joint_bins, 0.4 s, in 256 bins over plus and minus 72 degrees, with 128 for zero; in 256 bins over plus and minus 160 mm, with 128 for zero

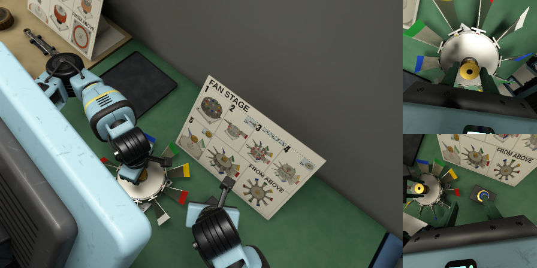R joints 96 39 -53 127 -101 97 36, 432 -107 1091, 32 32 -89, 71 -70 0, 56. L joints 102 35 -80 128 -94 98 32, 354 111 970, -1 0 -100, -87 -49 1, 48. Torso joints 447. Base. Camera 262 -185 1828, 34 30 -89, 78 -62 9

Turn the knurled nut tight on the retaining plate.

129 128 128 128 128 128 128 129 128 128 129 129 128 129 212 112 127 128 128 128
